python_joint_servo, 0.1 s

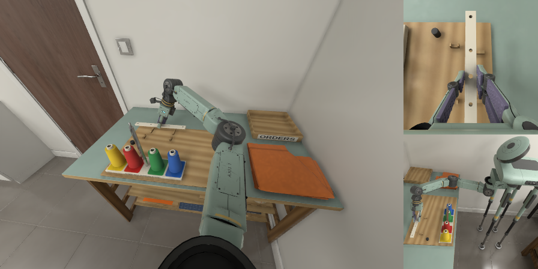R joints 14 92 -78 62 -78 81 -39, 850 298 861, 3 44 -90, 100 -4 1, 24. Torso joints 571. Base. Camera 241 7 1310, 76 7 -64, 9 -100 0
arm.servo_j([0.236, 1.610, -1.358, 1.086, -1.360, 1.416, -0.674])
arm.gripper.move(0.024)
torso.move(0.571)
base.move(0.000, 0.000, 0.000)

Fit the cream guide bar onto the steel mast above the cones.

arm.servo_j([0.293, 1.659, -1.325, 1.220, -1.326, 1.449, -0.575])
arm.gripper.move(0.015)
